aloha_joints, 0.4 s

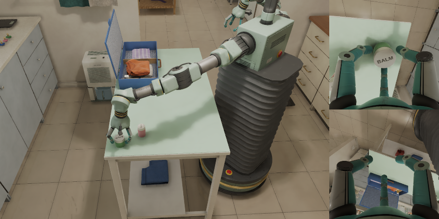R joints 83 57 -54 142 137 -127 2, 379 -223 1080, 34 13 -93, -56 82 -9, 60, tips 0 -38 147, 33 19 147, -33 19 147. L joints 32 88 -55 33 128 -78 -131, 207 866 882, 3 17 -99, 11 98 17, 61, tips 0 39 146, 33 -19 147, -33 -19 147. Torso joints 377. Base. Camera -601 1302 1855, 55 -51 -66, -68 -73 -1
[0.552, 1.529, -0.966, 0.573, 2.230, -1.370, -2.281, 0.43, 0.000, 0.039, 0.146, 0.033, -0.019, 0.147, -0.033, -0.019, 0.147, 1.444, 0.996, -0.947, 2.484, 2.388, -2.215, 0.038, 0.42, 0.000, -0.038, 0.147, 0.033, 0.019, 0.147, -0.033, 0.019, 0.147, 0.377, 0.000, 0.000, 0.000]

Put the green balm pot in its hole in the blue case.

[0.552, 1.529, -0.965, 0.573, 2.230, -1.370, -2.281, 0.24, 0.000, 0.030, 0.146, 0.025, -0.014, 0.147, -0.024, -0.014, 0.147, 1.444, 0.997, -0.946, 2.484, 2.388, -2.215, 0.038, 0.42, 0.000, -0.038, 0.147, 0.033, 0.019, 0.146, -0.033, 0.019, 0.147, 0.377, 0.000, 0.000, 0.000]
